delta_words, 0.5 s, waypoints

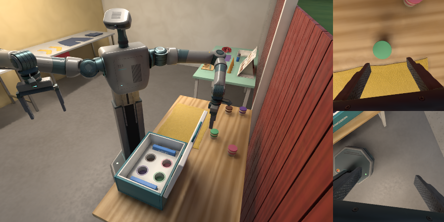R -580 517 730, 0 100 0, -89 0 -45, 128. L 316 831 1020, -1 100 0, -41 -1 -91, 88. Base. Camera 974, -1 58 82, 100 1 0

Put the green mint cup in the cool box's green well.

R right 0 L right 28 down 41 away 5 tipaway 0 B500500500
